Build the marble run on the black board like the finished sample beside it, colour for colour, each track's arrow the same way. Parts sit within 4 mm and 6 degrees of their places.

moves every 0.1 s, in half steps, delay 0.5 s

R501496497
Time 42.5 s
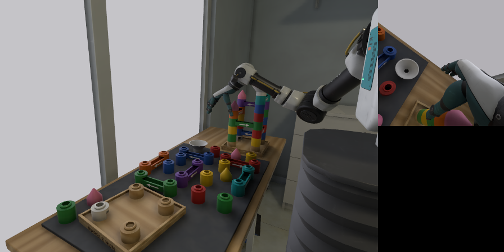C515 R534554512500600500412500547096t515488623i521606624m504606625r487607622l472604602e613534454

hold
Ri501500500r500489501l500498501
Ri502500500m501500500r500458494l502476507
Ri502500500m502500500r502437467l506446496
Rm502500500r503449447l507439468
Rr502476456l505461455
Rr501496479l501489465
Rl500501483
Rt500501500i501499500m500499500r500501495
R497498492500506500500t500512501i501485501m500488500r500501496l501500497
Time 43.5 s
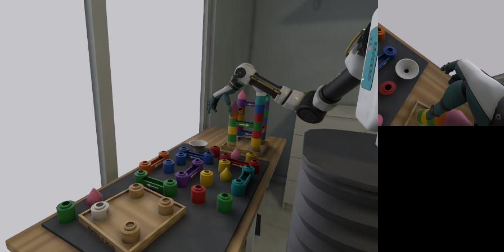C515 R534554512500600500412500547096t515488623i523605624m505606625r488563614l474577609e613534454

R492502484500514500500i500485501
R483508471500528500500t500514501i500487500m500488500
R475514459500542500500t500512500i500489500m500488500
R468518452500552500500t500513500i500488500m500488500
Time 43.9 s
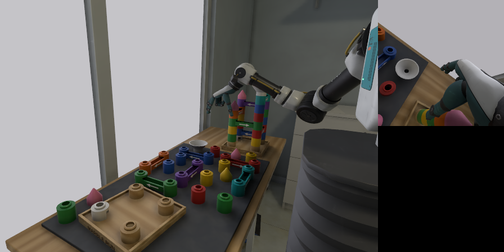C515 R534554512500600500412500547096t515488623i523606624m506606625r490539570l478539563e613534454

R465520447502558499500t500513500i500489500m500488500
R464520445502560499500t500505500i500495500m500495500
R464520442500562500500t500503500i500498500m500495500
R465520444500562500500t500499500m500499500
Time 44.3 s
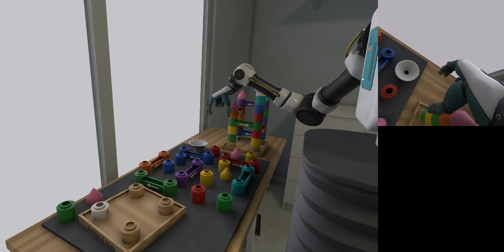C515 R532555510500600499416500555077t515500624i524590625m506594625r490540566l479539560e611537451

R465520444502560499500t500506499i500496499m500496499r500500499l500500499
R464522445501560497500t500499500i500499500m500499500
R464522445500560500500t500507499i500496500m500496499r500500499l500500499
R464520445500560500500t500500501i500502500m500499500r500500501l500500501
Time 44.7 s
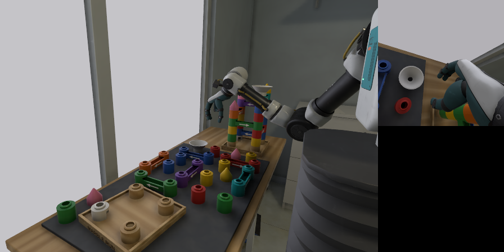C515 R526559500500600500443500582050t515514624i524578625m506581625r490540566l479539560e596548437

R465520444502560499500l500500501
R467518447502558499500t500498500
R469518449500556500500
R475514459500546500500r500500499
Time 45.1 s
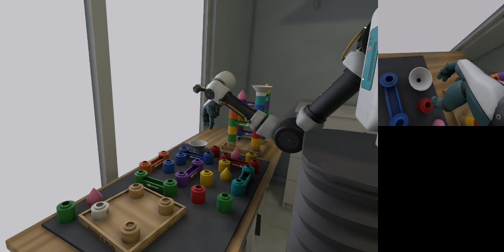C515 R518564489500600500481500598044t515517624i524575625m506578625r490540566l479539559e579551420

R480508470500534500500
R491504482500518500500
R497498492500508500500
hold
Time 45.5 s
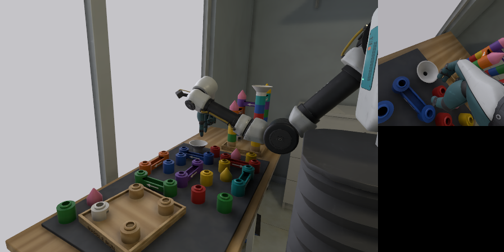C515 R511569479500600500522500597044t515517625i524577625m506576625r490540567l479539560e566548409

R501496497
hold
hold
hold
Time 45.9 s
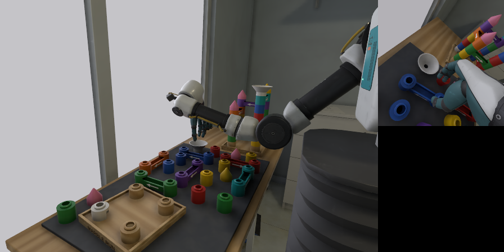C515 R507571472500600500546500589045t515517624i524577625m506576625r490540566l479539560e560543406

R501496497
R499494496
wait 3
R503524498
R503552498
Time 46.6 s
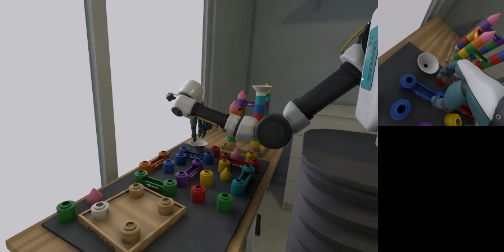C515 R507571472500600500546500589045t515517624i524577625m506576625r490540566l479539560e560543406

R504570499
R503566501
R502558499
R501548497
R501532497
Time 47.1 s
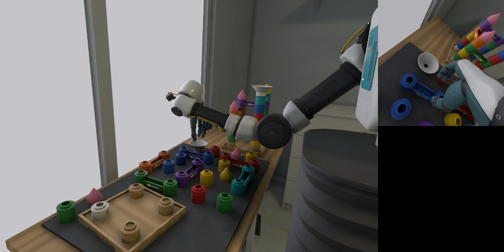C515 R507572472500600500546500589045t515517624i524577625m506576625r490540566l479539560e560543405

R502522496
R502512499
R502508499
hold
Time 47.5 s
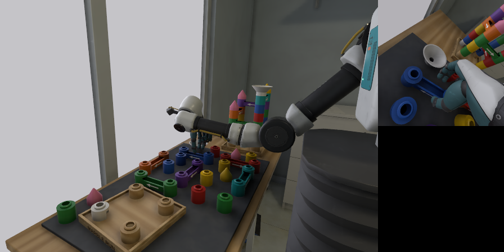C515 R507586472500600500546500589045t515517624i524577625m506576625r490540566l479539560e562546405

hold
hold
hold
hold
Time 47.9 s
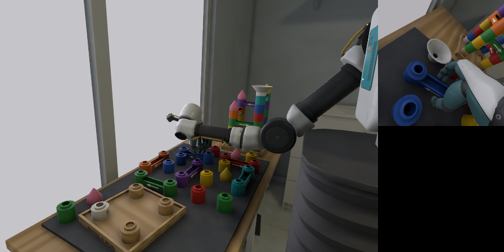C515 R507592472500600500546500589045t515517624i524577625m506576625r490540566l479539560e563546405

Rt500512500i500489500m500489500
hold
Rt500507500i500493500m500493500
Rt500505499m500498499r500500499l500500499
Rt502517495i499494498m500493497r500500497l501500497
Rt503528490i498488496m500488494
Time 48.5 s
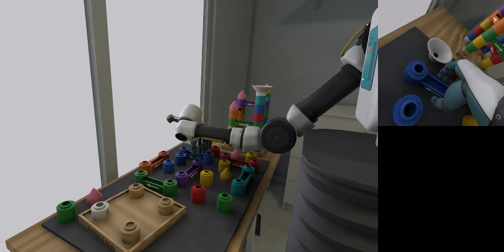C515 R507593472500600500546500589044t515517624i524577625m506576625r490540566l479539560e563546405

R501486497t503527490i498487496m500487495r500500497l501500497
R501468497t502528490i498485496m499485495r500500497l501500497
R507444500500498500500t502527490
R518428510500492500500r500500497l500500498
R543426522500484500500t502525491i499487496m500487495r500500497l500500498
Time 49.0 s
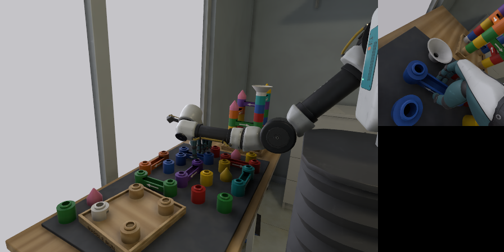C515 R507593472500600500546500589027t515526624i524569625m506568625r490540565l479539559e563546405

R571436539500472500500t502523492i499488497m500488495l500500498
R594454548500464500500t501521493i499489497m500489496r500501498l500501498
R607468554500460500500t501520494i499490498
R608478551500460500500t501519494m500490496l500501499
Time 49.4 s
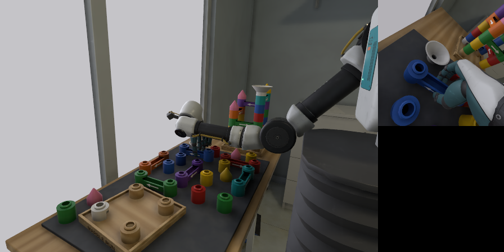C515 R508588472500600500546500589025t515528624i523568625m506568625r490540561l479539555e563546405

R605484546502462499500i499491498r499501499l500501499
R587488534502468499500t501518495m500491497
R562492521500478500500t501517495r500501499l500501499
R535494513500486500500r500502499
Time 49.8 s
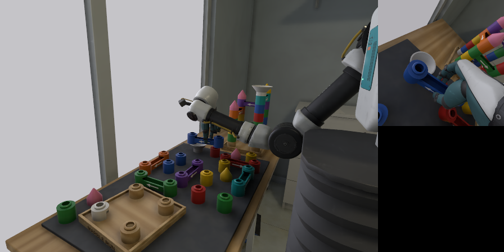C515 R520576479500600500530500595025t515527624i524568625m506568625r491540558l479540553e574552409

R515496504
hold
Rt501518495
hold
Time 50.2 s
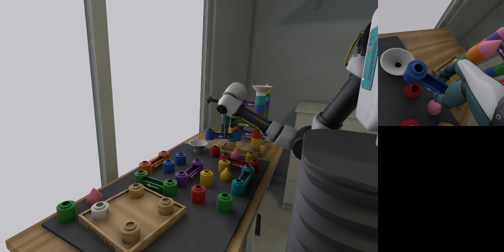C515 R540573489500600500505500600026t515527624i524568625m506568625r490541557l478541552e598558420

hold
B500502506
B501505516
B502509529
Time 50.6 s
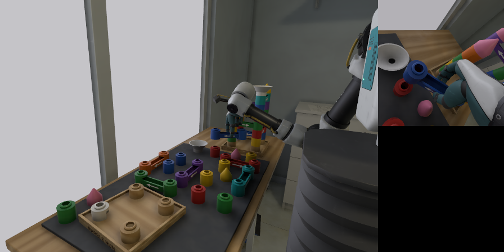C515 R545573491500600500499500600026t515527624i524568625m506568625r490543556l478542551e606557423

B503512541
B503515552
B503518561
B503521569
